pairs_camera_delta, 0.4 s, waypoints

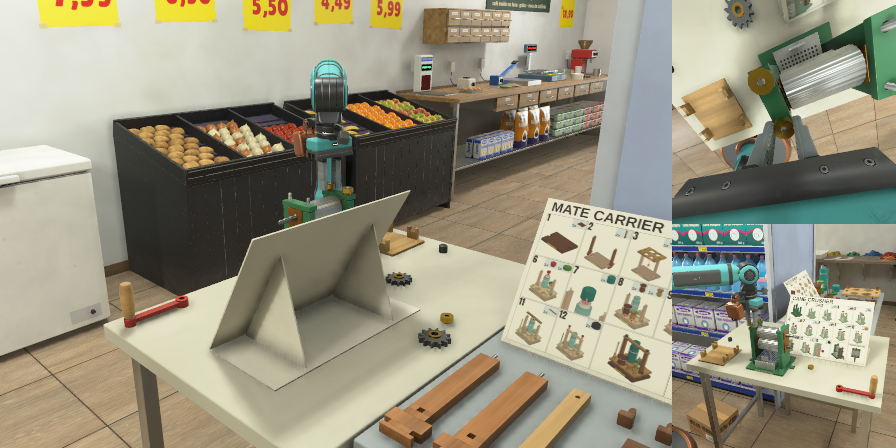R -17 -101 1479, 0 95 32, -79 19 -58, 25. Base. Camera 1401, 0 -95 -31

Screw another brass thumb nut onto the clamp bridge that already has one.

position x=+1 y=-1 z=+0 rotation rx=-0.3 ry=+1.3 rz=+0.1 grip=+11 | base forward=+0 left=+0 turn_left=+0.0
